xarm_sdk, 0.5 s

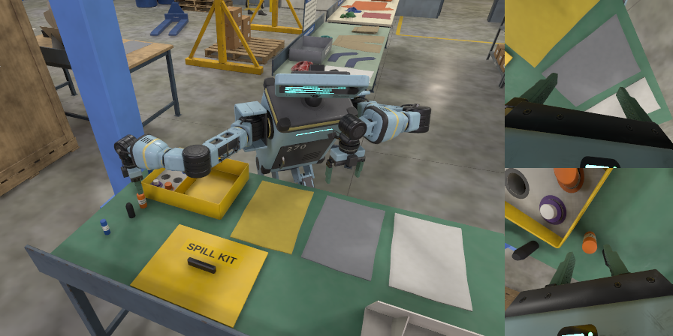R 82 -753 109, -1 0 -100, 98 18 -1, 54. L 432 -7 248, 0 0 -100, 0 100 0, 110. Base. Camera 1257 -598 996, -77 23 -59, 29 96 -1
right.set_servo_cartesian([82.0, -753.1, 108.9, -179.2, -0.2, 100.5])
right.set_gripper_position(417)
left.set_servo_cartesian([432.1, -7.2, 247.6, -180.0, 0.0, -180.0])
left.set_gripper_position(850)
base.move(0.0, 0.0, 0.0)

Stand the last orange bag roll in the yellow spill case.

right.set_servo_cartesian([84.1, -751.8, 78.0, -179.8, -0.3, 100.5])
right.set_gripper_position(401)
left.set_servo_cartesian([432.0, -7.2, 247.6, -180.0, 0.0, -180.0])
base.move(-0.2, 0.0, 0.0)
